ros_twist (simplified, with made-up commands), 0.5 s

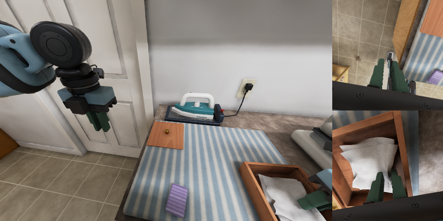R 364 -335 914, -1 17 -99, 5 -98 -17, 16. L 431 236 1043, -1 0 -100, -1 -100 0, 15. Base. Head 8 35. Camera 219 13 1271, 81 12 -58, 15 -99 0

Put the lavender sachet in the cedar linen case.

right_twist: {linear: {x: -0.006, y: 0.075, z: 0.122}, angular: {x: -0.04, y: 0.00, z: -0.06}}
right_gripper: {position: 0.033}
left_twist: {linear: {x: 0.000, y: 0.000, z: 0.000}, angular: {x: 0.00, y: 0.00, z: 0.00}}
left_gripper: {position: 0.015}
cmd_vel: {linear: {x: 0.000, y: 0.000}, angular: {z: 0.000}}
head: {pan: 0.00, tilt: 0.00}
